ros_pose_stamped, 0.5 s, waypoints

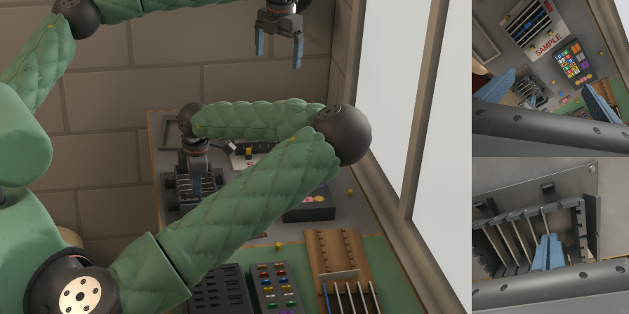R 643 66 49, 0 0 -100, -64 -77 0, 2. L 916 32 341, 0 0 -100, 0 -100 0, 110. Base. Camera -450 -1016 1127, 64 55 -54, 66 -75 1
right_pose: {position: {x: 0.6432, y: 0.0658, z: 0.0491}, orientation: {x: -0.940, y: 0.341, z: 0.002, w: 0.002}}
right_gripper: {position: 0.0020}
left_pose: {position: {x: 0.9155, y: 0.0315, z: 0.3408}, orientation: {x: -1.000, y: 0.000, z: 0.001, w: 0.001}}
left_gripper: {position: 0.1100}
base: {forward: 0.0000, left: 0.0000, turn_left: 0.000}

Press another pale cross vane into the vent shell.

right_pose: {position: {x: 0.6432, y: 0.0658, z: 0.0291}, orientation: {x: -0.940, y: 0.341, z: -0.003, w: -0.001}}
right_gripper: {position: 0.0000}
left_pose: {position: {x: 0.9155, y: 0.0313, z: 0.3407}, orientation: {x: -1.000, y: -0.001, z: 0.001, w: 0.001}}
base: {forward: 0.0003, left: 0.0001, turn_left: 0.000}
